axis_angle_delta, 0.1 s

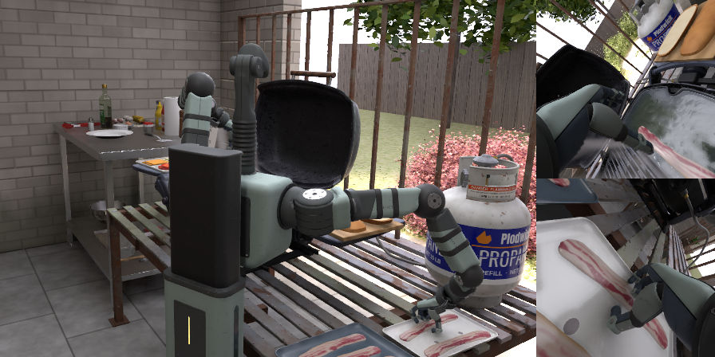R 380 -428 3, 0 0 -100, 38 93 0, 32, tips 13 9 91, 13 70 91, 5 37 62, -8 34 55. L 443 300 442, 14 -11 -98, -75 64 -18, 81, tips 13 10 103, 18 -89 104, 3 -89 105, -11 -90 102. Base. Camera -998 -788 772, 81 54 -24, 56 -83 2

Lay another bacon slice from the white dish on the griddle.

right position: 0.6 -0.2 -0.1; rotation: 0.01 -0.98 0.19 0.1; gripper: 3.2; thumb: 0.0 0.0 0.0; index: -0.1 0.0 0.0; middle: 0.0 0.0 -0.1; ring: 0.0 0.0 0.0
left position: 0.0 0.0 0.0
base: 0.0 0.0 0.0
